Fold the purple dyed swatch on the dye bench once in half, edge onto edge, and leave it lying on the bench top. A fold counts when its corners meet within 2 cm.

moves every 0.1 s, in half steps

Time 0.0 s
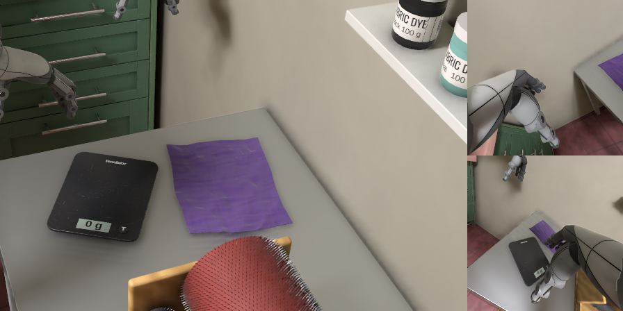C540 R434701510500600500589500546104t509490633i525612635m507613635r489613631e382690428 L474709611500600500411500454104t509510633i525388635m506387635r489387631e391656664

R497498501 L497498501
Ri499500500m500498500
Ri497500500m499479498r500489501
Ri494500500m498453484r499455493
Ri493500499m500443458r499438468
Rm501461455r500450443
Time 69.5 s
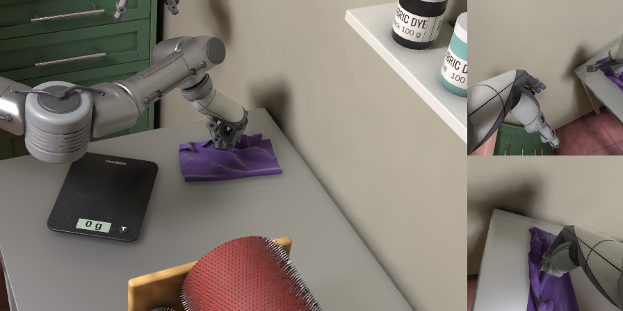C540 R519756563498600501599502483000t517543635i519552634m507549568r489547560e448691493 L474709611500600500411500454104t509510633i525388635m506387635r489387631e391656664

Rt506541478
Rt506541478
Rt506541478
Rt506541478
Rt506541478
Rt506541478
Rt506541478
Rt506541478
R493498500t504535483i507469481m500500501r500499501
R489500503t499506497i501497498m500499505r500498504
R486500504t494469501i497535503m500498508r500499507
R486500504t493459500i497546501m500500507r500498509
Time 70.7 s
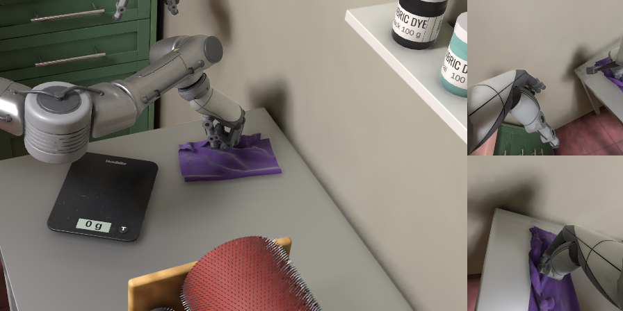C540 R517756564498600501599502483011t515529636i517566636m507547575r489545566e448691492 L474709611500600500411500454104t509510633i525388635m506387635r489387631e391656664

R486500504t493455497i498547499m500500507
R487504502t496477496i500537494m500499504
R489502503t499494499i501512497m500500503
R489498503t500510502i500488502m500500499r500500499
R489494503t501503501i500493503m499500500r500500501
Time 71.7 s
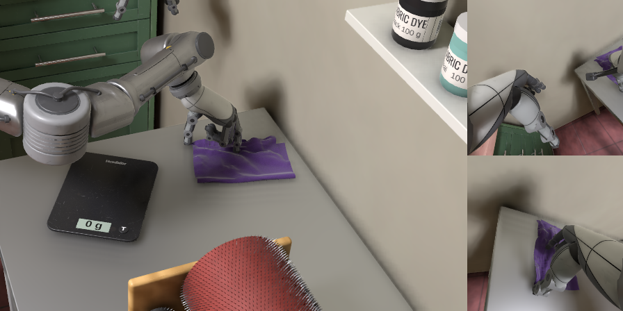C540 R513756565498600501599502483058t510500634i516602636m507547580r489544572e448691491 L474709611500600500411500454104t509510633i525388635m506387635r489387631e391656664

R490498501
R490498501
R489498503
R489498503i501498500
R490498501e499512502
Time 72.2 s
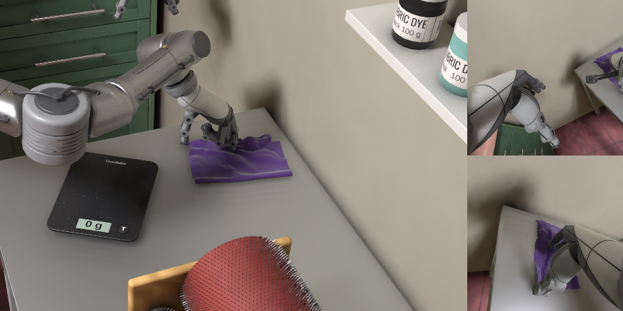C540 R511756565498600501599502483057t510500634i517601636m507547580r489544572e448690491 L474709611500600500411500454104t509510633i525388635m506387635r489387631e391656664

R492498502
R492498502
R490498501
R490498501i499499500
R490498501
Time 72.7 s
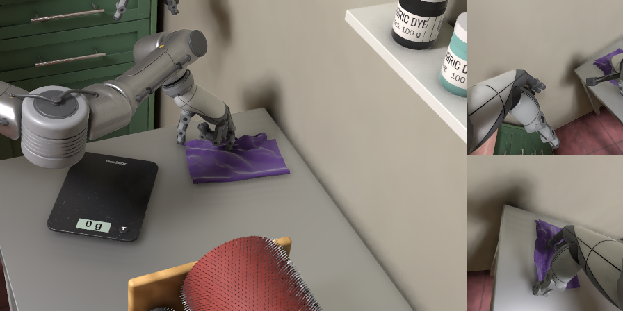C540 R510756565498600501599502483057t510500634i516601635m507547580r489544572e448691490 L474709611500600500411500454104t509510633i525388635m506387635r489387631e391656664

R490498501
R490498501
R492498502
R492498502
R489498503
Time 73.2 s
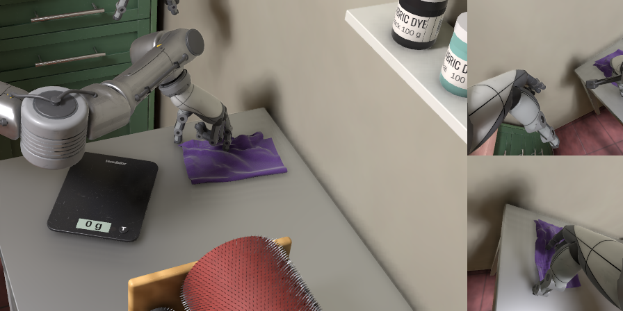C540 R508756565498600501599502483057t510500634i516601635m507547580r489544572e447691490 L474709611500600500411500454104t509510633i525388635m506387635r489387631e391656664

R489498503i501500500
R492498502
R493498500
hold
hold
hold
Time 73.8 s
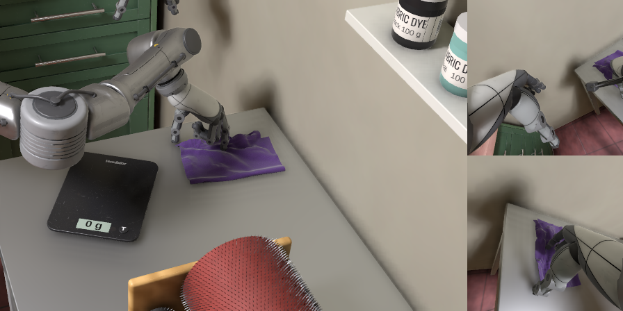C540 R507756566498600501599502483058t510500634i517602635m507547580r489544572e447691489 L474709611500600500411500454104t509510633i525388635m506387635r489387631e391656664

R497486501t500502500i499496500
R497470501t501506500i500492500
R501452503t502509500i500490500
R507444504500502500500t502510500i500490500
R523456508498504499500t502510500i500490500
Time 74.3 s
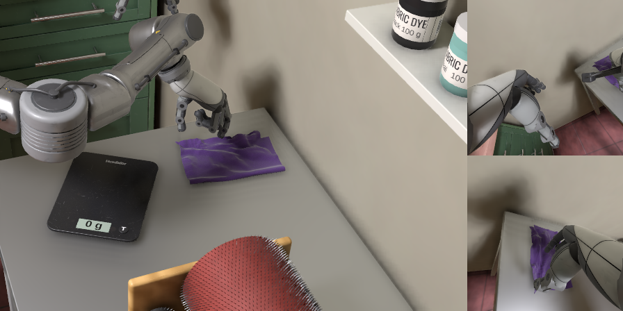C540 R508747566498600501598502482041t512511634i516589635m507547580r489544572e448688490 L474709611500600500411500454104t509510633i525388635m506387635r489387631e391656664

R538474510498508499500t502510500i500490500
R545488514498510499500t502510500i500489500
R545494514499510497500t501508500i500489500
R545496514499508497500t501507500i500495500
R545496514499508497500t501507500i500495500
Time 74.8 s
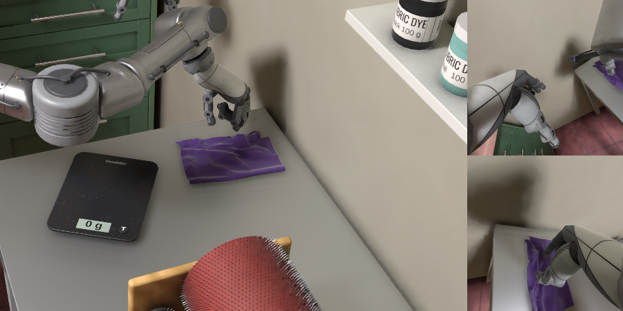C540 R520745569498600500597502475020t514524634i517575635m507547580r489544572e451687499 L474709611500600500411500454104t509510633i525388635m506387635r489387631e391656664

R545494514499508497500t500501499i500494499r500500499
R545496514500508496500t501514496i502481495m500500497r500500497
R543500513502506497500t500501500i500499500m500501500r500499500
R539502513501504498500t500500502m500500501r500500501
R533504512t499504500i500498500m500500501r500500501
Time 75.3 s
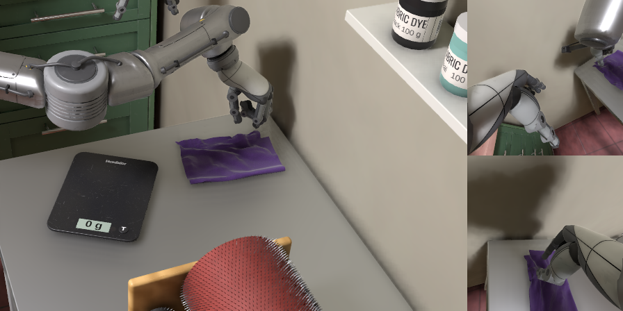C540 R532746572499600500595501469012t515529634i517569635m507547580r489543571e453687510 L474709611500600500411500454104t509510633i525388635m506387635r489387631e391656664

R525506509t502520494i503481493m500500496r500500497
Rt500499501i499504501m500500501r500500501
R502498501t498492502m500500502r500500501
hold
hold
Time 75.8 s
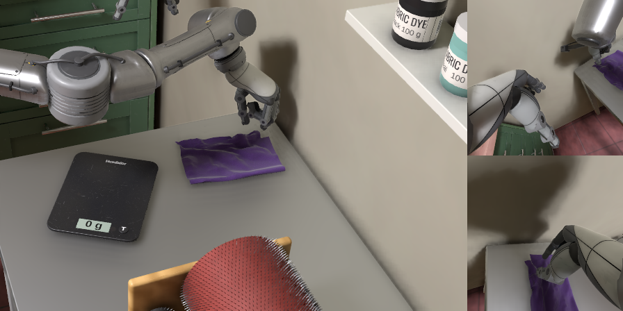C540 R535746573499600500595501469012t515530634i516571636m507547580r489543571e453688514 L474709611500600500411500454104t509510633i525388635m506387635r489387631e391656664

hold
Rt500499500
hold
R495496501
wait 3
R501506503499510497500
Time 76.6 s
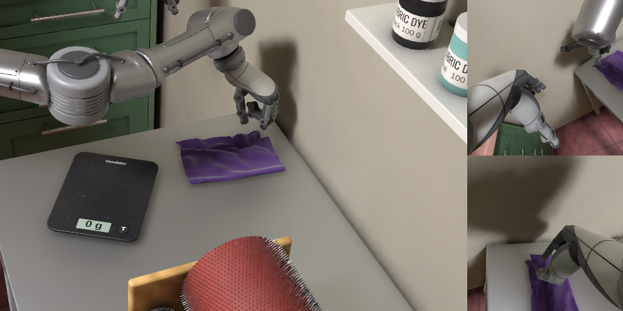C540 R535746573499600500595501470013t515530634i516571636m507547580r489543571e453688514 L474709611500600500411500454104t509510633i525388635m506387635r489387631e391656664

R501518505499520495500
R501530510499524495500
R500534507498522496500
R500530504498514496500
R497522501
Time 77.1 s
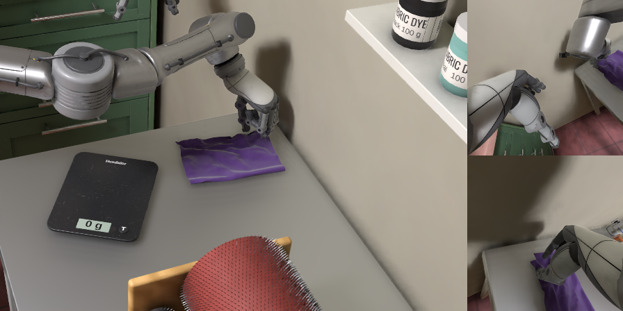C540 R536754575503600499589497454013t515530634i516571636m507547581r489543571e453691521 L474709611500600500411500454104t509510633i525388635m506387635r489387631e391656664

R496512500
hold
R497496501500500500500
R497496501
Rt500501500i500497500
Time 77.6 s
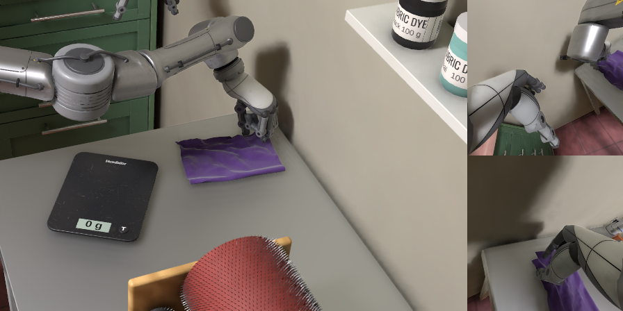C540 R536756575503600498588497454013t515530634i516571636m507547581r489543571e453692522 L474709611500600500411500454104t509510633i525388635m506387635r489387631e391656664

Rt501504500i501494500
hold
Rt501504500i501494500
Rt500503500i500494500
Rt500503501i500494500
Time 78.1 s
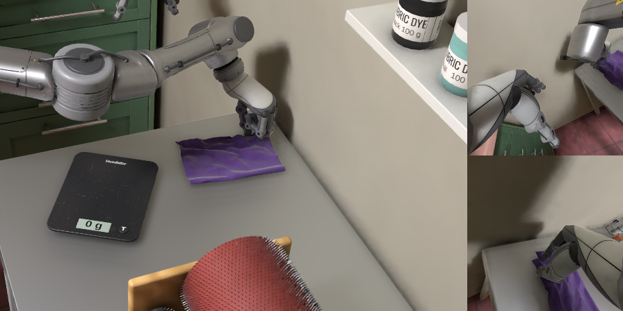C540 R536756575503600498589497454004t516535634i517563636m507547580r489543571e453692522 L474709611500600500411500454104t509510633i525388635m506387635r489387631e391656664

Rt500503501i500494500
Rt501505500i501494499
Rt501506500i501493499
Rt501506500i501495499
Rt501506500
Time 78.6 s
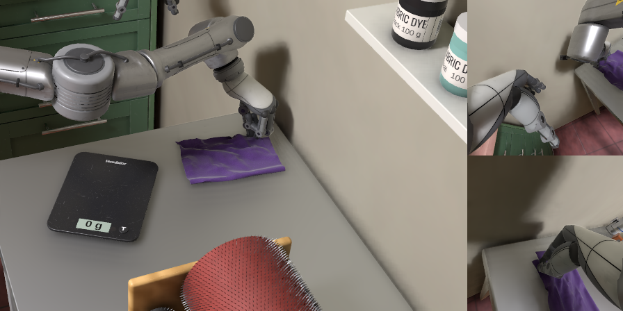C540 R536756575503600498589497454000t517541635i518555635m507547580r489543571e453692522 L474709611500600500411500454104t509510633i525388635m506387635r489387631e391656664

Rt501507499i500497499
Rt501508499
Rt501506498
Rt501510497i501492498m500500497r500500498
Ri501491497r500500497
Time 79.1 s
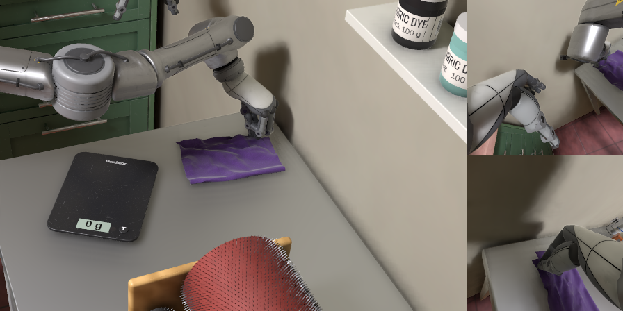C540 R536756575503600498589497454000t517544635i518555636m507547579r489543570e453692522 L474709611500600500411500454104t509510633i525388635m506387635r489387631e391656664

Rm500500496r500500497
Rt501511497i501491497m500500497r500500497
Ri502491497m500500497r500500497
Rt502512497m500500497r500500497
Rt502512496m500500497r500501497
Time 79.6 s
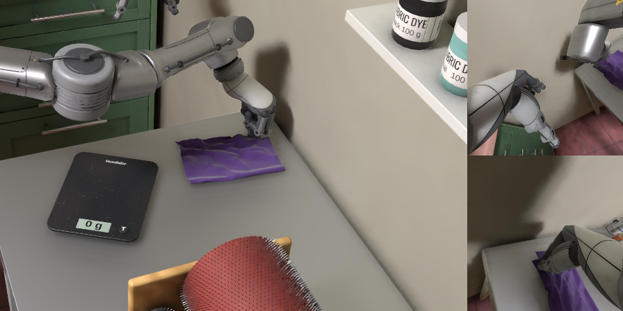C540 R536756575503600498589497454000t517543636i519554635m507547573r489543565e453692522 L474709611500600500411500454104t509510633i525388635m506387635r489387631e391656664

Rt502512496m500500497
Rt502512496m500500497r500501498
R497492501t502512497m500501498r500501498
R500482500t502512497r500501499
R507476495502500497500t502512496
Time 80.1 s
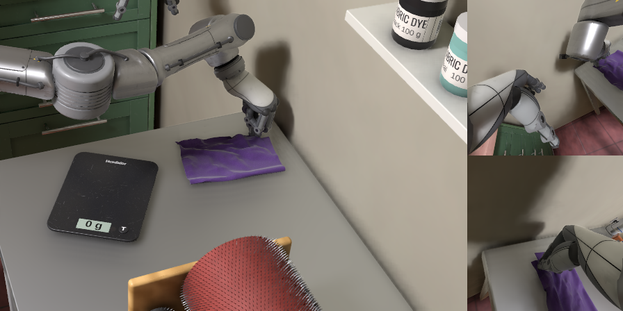C540 R537754575503600499589497454000t517544636i519555636m507548570r489545562e453691522 L474709611500600500411500454104t509510633i525388635m506387635r489387631e391656664

R520482486507500488500t502512496
R525494480507500483500t502512496
R518508485507500488500t502512496
R508512493504500493500t500502499i499500500m500499502r500500502
Rm500499505r500499505
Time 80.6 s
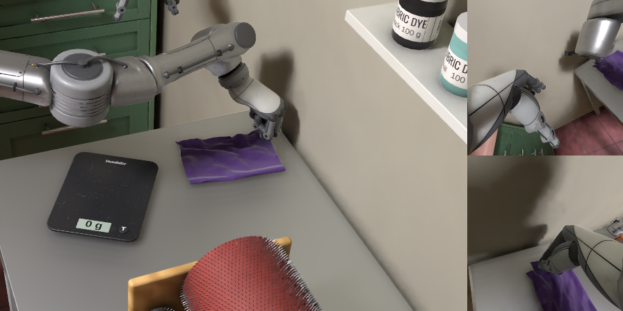C540 R542755571512599503588491453000t517543635i518556636m507548571r489545563e453692518 L474709611500600500411500454104t509510633i525388635m506387635r489387631e391656664

R497500501t501504499i500498500m500499507r500498506
Rt501505498i501496499
Rt501506499r500500502
Rt501505498
Rt501505499i500496499
Rt501504499
hold
Rt501504498i501497499m500500501r500500501
